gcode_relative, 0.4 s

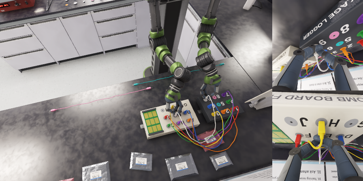R 684 -256 76, 58 -1 -81, -9 99 -7, 0, tips 0 -2 142, 12 -2 142, -12 16 148. L 636 -17 74, 49 -21 -85, 67 71 21, 0, tips 0 5 144, 12 5 143, -12 -14 146. Base. Camera 972 -510 920, -51 7 -86, 24 97 -6

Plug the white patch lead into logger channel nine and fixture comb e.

T1 G91 G1 X0.9 Y0.0 Z-4.4 A0.4 B-0.2 C0.0 S0.0
T2 G91 G1 X0.3 Y-0.3 Z-4.7 A-0.5 B0.0 C0.0 S0.0
